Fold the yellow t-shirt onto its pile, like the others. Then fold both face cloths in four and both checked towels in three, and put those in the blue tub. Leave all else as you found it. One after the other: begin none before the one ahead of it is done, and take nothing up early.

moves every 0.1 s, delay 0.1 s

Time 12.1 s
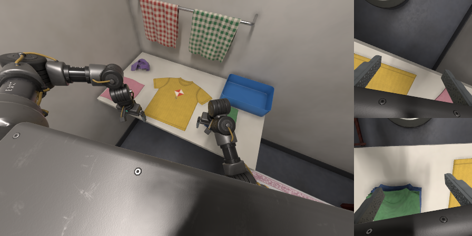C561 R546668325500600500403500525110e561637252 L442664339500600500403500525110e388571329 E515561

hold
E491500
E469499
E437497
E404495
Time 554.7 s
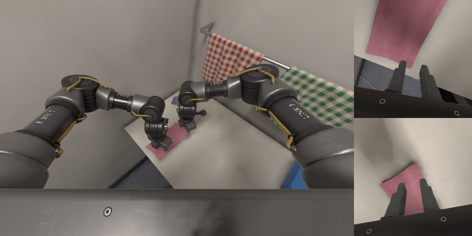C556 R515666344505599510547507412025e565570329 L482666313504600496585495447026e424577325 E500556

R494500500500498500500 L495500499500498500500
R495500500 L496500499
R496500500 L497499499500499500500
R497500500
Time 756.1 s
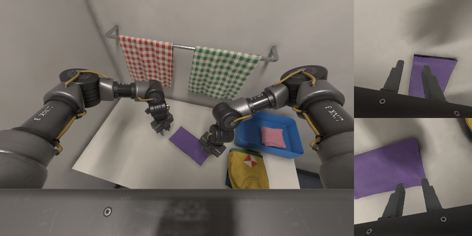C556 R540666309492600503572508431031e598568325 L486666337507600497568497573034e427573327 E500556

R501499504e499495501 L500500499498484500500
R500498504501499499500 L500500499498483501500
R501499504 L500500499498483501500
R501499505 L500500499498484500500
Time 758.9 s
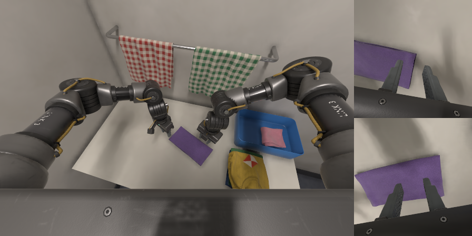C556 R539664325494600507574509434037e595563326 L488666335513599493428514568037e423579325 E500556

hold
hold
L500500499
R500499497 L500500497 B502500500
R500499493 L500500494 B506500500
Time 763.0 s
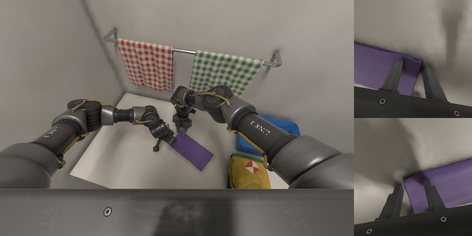C556 R509687346497596474577486438037e539584320 L494687329525596508426514566037e420596316 E500556

R500500500 Le502497502
hold
hold
hold
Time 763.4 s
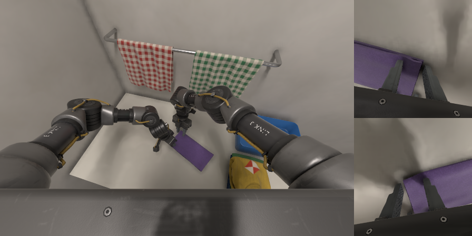C556 R508687346497596474577486438037e539584320 L495687329525596508426514566037e420595317 E500556

R500500500
R500501500
R500502500 L500502500
R500502500 L500503500
R500503500 L500503500
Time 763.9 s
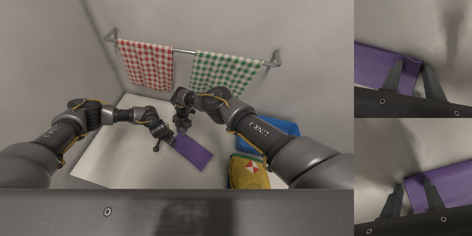C556 R508687346497596474577486438037e538585319 L495687329525596508426514566037e420595317 E500556

L500503500
hold
R500503500500500500496 L500503499500500500495
R501503499 L501503499499500499500
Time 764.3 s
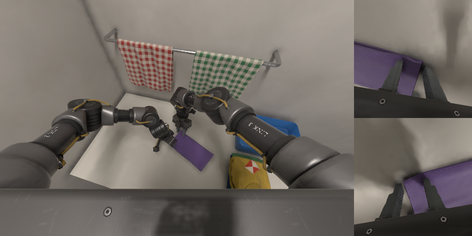C556 R508688346496597474577486438036e538585320 L494688330525596509426513566037e420596317 E500556

R502503498500500499490 L502503498498501499490
R503503497499500499500 L503503497498501499500
R504502497499499499495 L503503497499501499495
R504503497 L504503497498501498500
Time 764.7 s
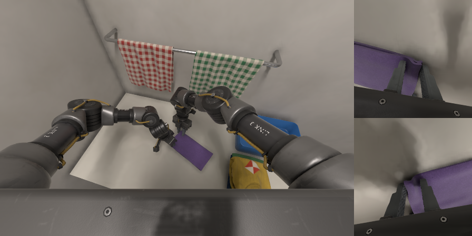C556 R509688346497597474577486438022e539585320 L495688329526596507427515566022e421596317 E500556

R503503498499500500495 L503502497498501498494
R503503498 L503503497
R503503498499500499494 L502503498499500499495
R503503497 L502503498498500499500
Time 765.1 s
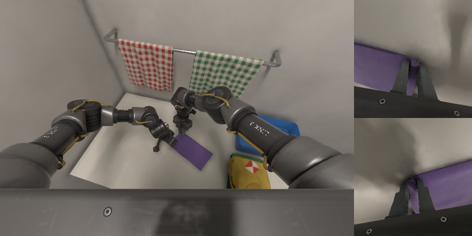C556 R510688345498596473578485439012e539585320 L496688328529596505428518567013e420596317 E500556

R503504498500500500496 L502503499498500499496
R503503498500500500500 L502503498499501499500
R503503498499500500495 L502504498499501499495
R503504498499500499495 L502504498499501499495
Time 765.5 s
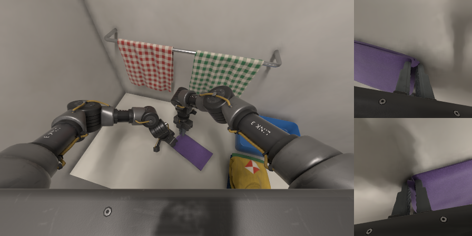C556 R511688344498596473578484439009e540585320 L497688328531595503429521567009e420596316 E500556

R503504498500500499495 L501503499
R502503498500500500495 L501503499
R502503499
hold
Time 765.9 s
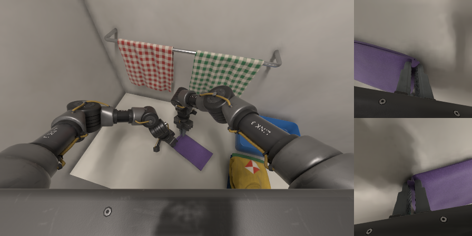C556 R511688344499596472578483439009e541584321 L497688327531595503429522567008e420597316 E500556

hold
hold
R502500499 L501499499500500501500
R503496498 L501495499501499502500
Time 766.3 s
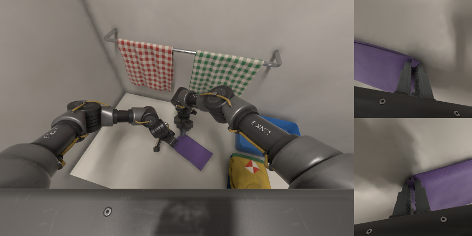C556 R511687344499596472578483439008e541584321 L498687327531595503429521567008e420596316 E500556

R504491497500500501500 L503490499502499503500
R505486496501500501500 L505485498503499504500
R506482495501500502500 L506482496503499504500
R507480494501501502500 L507481494503499503500
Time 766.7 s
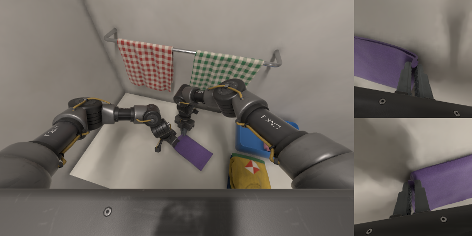C556 R513682342498596473578485439008e551579325 L499681326526596507427516566008e422594318 E500556

R509480494501501502500 L508481493502499503500
R509482492501500502500 L509483492502499502500
R510484491502500503500 L511484491502500502500
R512484490502501503500 L512484490502500503500
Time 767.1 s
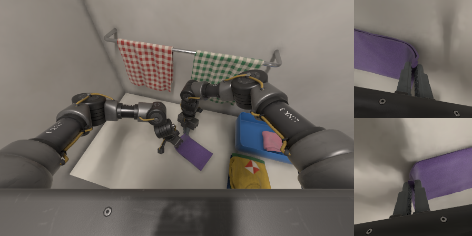C556 R517674338494597476578489438007e565574328 L503674322523597510426511566008e428591320 E500556

R513485489502501503500 L514486488502499503500
R514489487501501502500 L514489488502499503500e525492505
R515491487501501502500 L514491488
R515493488501500502500 L514492487501500502500
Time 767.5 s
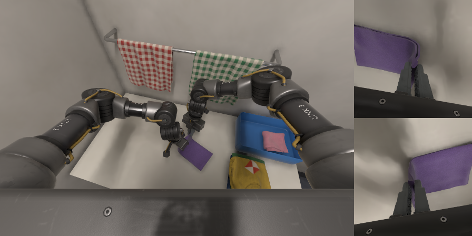C556 R523668333491597479577494437007e579571328 L509668318520597513425507566008e437587323 E500556

R514495488501500502500 L514495487501499502500e526491503
R513496488 L514496488502499502500e527487504
R511497491501500501500 L511497491e521490502
R507499493 L508499493
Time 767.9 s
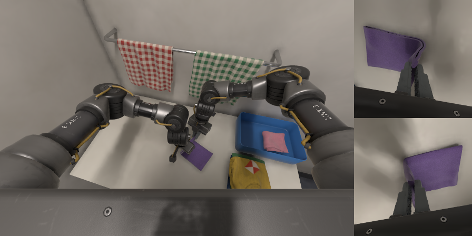C556 R528666329488597480577496437007e588570327 L514666313517597515424504565008e447584324 E500556

R503500496
L500500499
hold
hold
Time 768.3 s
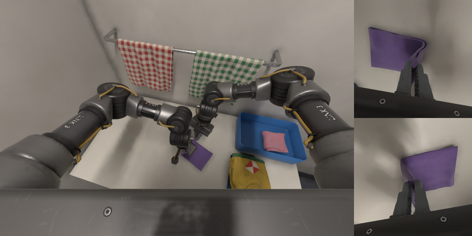C556 R530666328488597480577496436007e590570326 L516666312518597515424504565008e449584323 E500556

hold
hold
R503500498 L503501498
R506501495500501500500 L506501495501500501500
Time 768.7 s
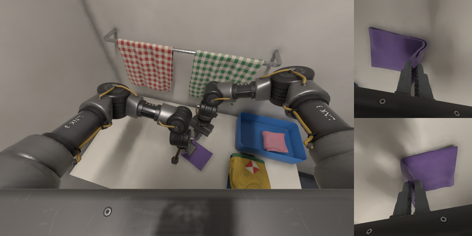C556 R530666327488597480577496437007e590570326 L516666311518597514424504565008e450584323 E500556

R510503491501501501500 L510502491
R513504489 L513504488
R515505487 L515506487501500501500
R515507486500501501500 L516507486
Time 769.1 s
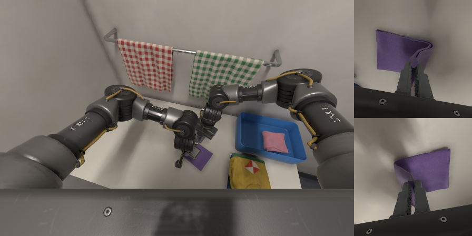C556 R535668323487597481577498436007e596571324 L521668307516597516424502565008e457586321 E500556

R515509487 L515509487501500501500
R515510488501501501500 L514511487501500502500
R514512488 L514512488
R514514488501500501500 L514513488
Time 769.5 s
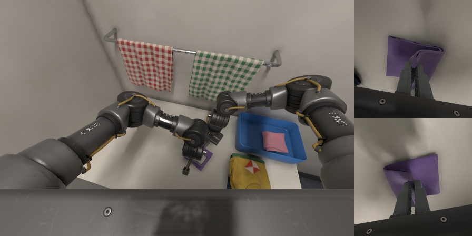C556 R542673317486597482576499435007e604575321 L528673301515598516424500565008e466589317 E500556

R512515489e511507493 L512515489501500500500
R512517490 L511516490
R509516492 L510516491
R508514493 L508515493
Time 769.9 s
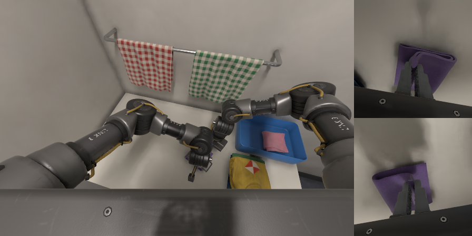C556 R547679313485597483576500435007e608578317 L533679297515597517424500565008e471594312 E500556

R506512495 L506512495
R504509496 L503508497
L501504498
hold
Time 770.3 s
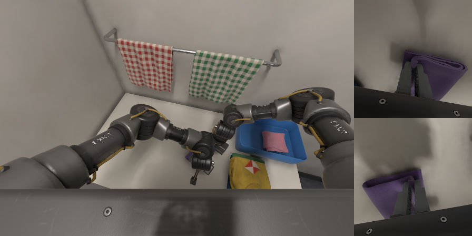C556 R548683312485597483576500435007e609581316 L535683296515597517424500565008e472597310 E500556

R500500500
hold
L500500500500500501500
hold
R501500499500500500514 L501500499500500500514
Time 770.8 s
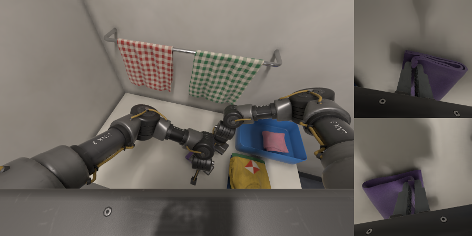C556 R549683312485597483576500435007e609581316 L535683296514598517424500565008e473597310 E500556

R502500498 L502500497
R504500497 L503500496
R504499496 L504500496
R504499496 L505500496
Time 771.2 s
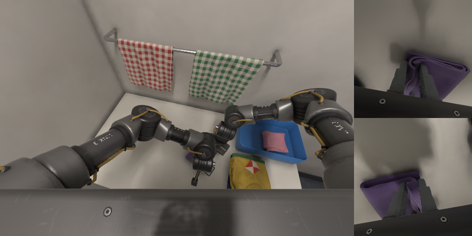C556 R550683310485597483576500435021e611581315 L536683294514597517424500565022e474597309 E500556

R504500497 L504500497
R504500496 L504500497
R504500496 L504499496
R504499496 L504499496
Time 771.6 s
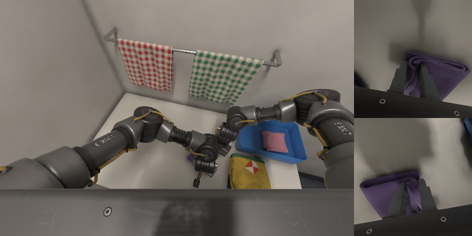C556 R552683309485597483576500435021e612581314 L538683293514597517424500565022e476597308 E500556

R504499496 L504500496e502506494
R504500497 L503500497e501508494
R504500497
R503500498
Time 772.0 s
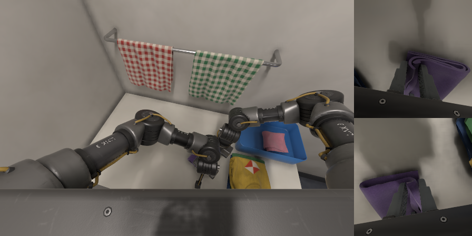C556 R554683307485597483576500435021e614581313 L539683292514597517424500565022e477599307 E500556

R502499499
hold
hold
R499500500
R500500500500500500505 L501500499500500500505
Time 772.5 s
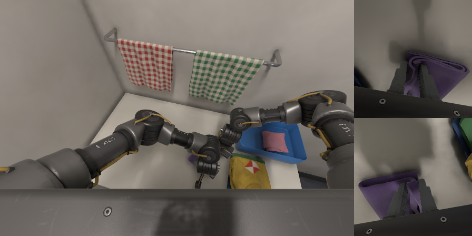C556 R554683307485597483576500435021e615581313 L539683292514597517424500565022e476599307 E500556

R501500499499500499500 L502500498499500499500
R502499497498499497513 L504499496498501497512
R503498496497498496500 L505498495497501496500
R503497496496498495508 L506497494496501495508
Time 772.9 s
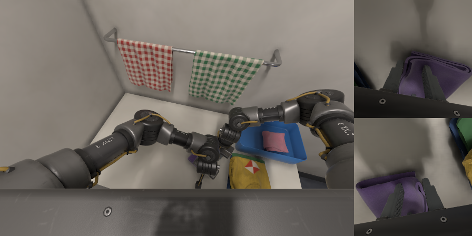C556 R555682306489597480577496436034e613580314 L541682290518597515425504566035e475600307 E500556

R504497495495498495500 L507497494495501495500e488506501
R506496494495498495500 L507495494495502494500e487507501
R507494494495499494500 L507494494495502494500
R506492495496499495500 L506493495496501495500
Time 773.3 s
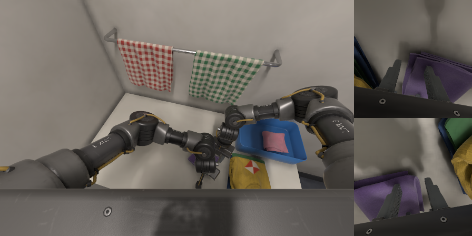C556 R557681304497596473578485439042e609579317 L544681288526596507427515566043e470602308 E500556

R505491496497498495500 L504491495496501496500
R505491497498499496500 L503490496497501497500
R503490499498499497500 L501490498498501498500
R502490500 L500490498498501499500
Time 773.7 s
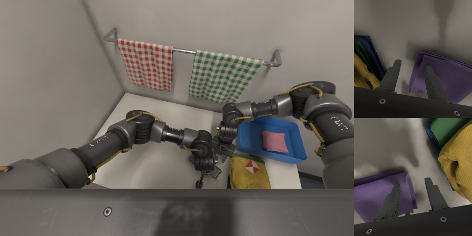C556 R559677303503595470578479441042e607576319 L545677286531595502429521567043e468601309 E500556

R502491500500500499500 L500491498
R502492500500500498500 L500492498499500500500
R501493500 L501493498499500499500
R500495500 L500495499
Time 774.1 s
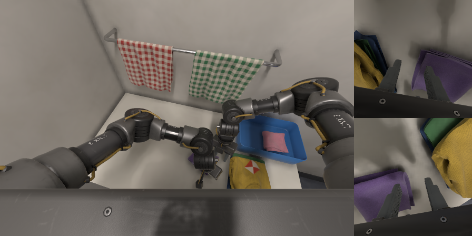C556 R560673303505595470577477441042e607574320 L545673285531595500429523567043e468600310 E500556

hold
hold
hold
R498498501501500501500 L495498502499500501500
R496495502503500501500 L488496503499500502500
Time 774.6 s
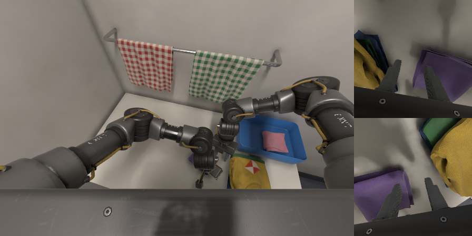C556 R560672303505595470577477441042e607573319 L545672285532595500429524567043e467600310 E500556

R494492503506501501500 L480494505499501503500
R492490504508501502500 L474492507499501504496
R490488505509501503500e503490501 L471490508499501504500e486485514
R489488506510501503500 L468490508499501505493e486476518
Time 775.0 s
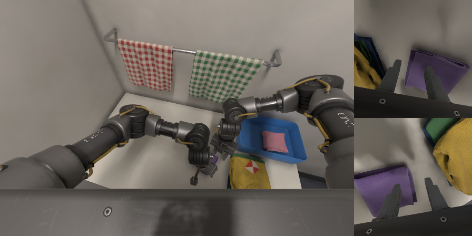C556 R557669304502598479577485438042e608570320 L536669288527596498429521567042e461596315 E500556

R488490506510501503500 L466491508499501505500e485473518
R488491505510501503500 L466491508499501505500e485472517
R488493504510501503500 L466492508498501505500e483477514
R487496504510501503500 L466493508498502506495e482478513
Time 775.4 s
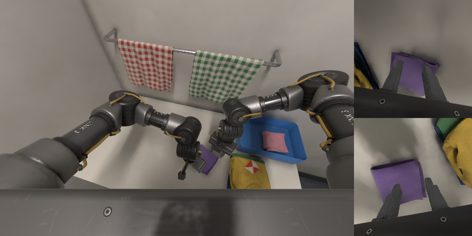C556 R552665307497600493577498436042e607569320 L522665291520598497428517568036e454585322 E500556

R487498504506501501500 L465494508500503505500e482481510
R487500504501500498503 L466494507501504505500e483480510
R486500504499500496500 L465494506501505505500e482481509
R485500504499500496500 L464494506501506504496e481479508
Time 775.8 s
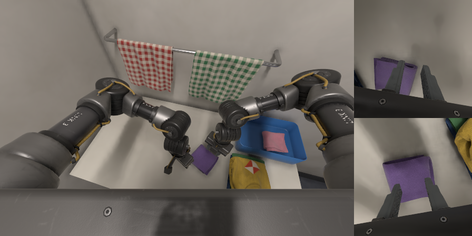C556 R546664309498600500576502435046e600569324 L507662294513599496431512571031e446576326 E500556

R485500504499500497500 L465495506502506504500e482482506
R485500504499500497500 L466495505502505505500
R485500504499500497500 L465496505501505505500
R485500503499500497500 L465496504501505504496e480486503
